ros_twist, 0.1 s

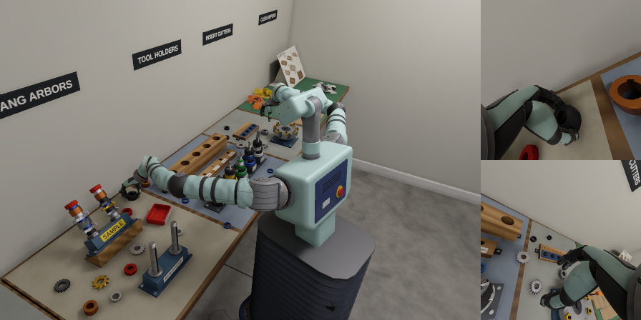R 554 -363 235, 0 0 -100, 93 -36 0, 58, tips 13 4 104, 20 74 106, 5 74 105. L 715 377 16, 0 0 -100, -70 -71 0, 42, tips 13 -11 105, 20 -66 105, 5 -66 105. Base. Camera -407 944 1002, 55 -64 -55, -73 -68 6

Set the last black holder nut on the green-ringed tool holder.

right_twist: {linear: {x: 0.000, y: 0.000, z: 0.000}, angular: {x: 0.00, y: 0.00, z: 0.00}}
right_gripper: {position: 0.058}
right_thumb: {thumb_x: 0.000, thumb_y: 0.000, thumb_z: 0.000}
right_index: {index_x: 0.000, index_y: 0.000, index_z: 0.000}
right_middle: {middle_x: 0.000, middle_y: 0.000, middle_z: 0.000}
left_twist: {linear: {x: 0.000, y: -0.001, z: 0.076}, angular: {x: 0.00, y: 0.01, z: -0.04}}
left_gripper: {position: 0.027}
left_thumb: {thumb_x: 0.000, thumb_y: 0.000, thumb_z: 0.000}
left_index: {index_x: 0.000, index_y: 0.000, index_z: 0.000}
left_middle: {middle_x: 0.000, middle_y: 0.000, middle_z: 0.000}
cmd_vel: {linear: {x: 0.000, y: 0.000}, angular: {z: 0.00}}
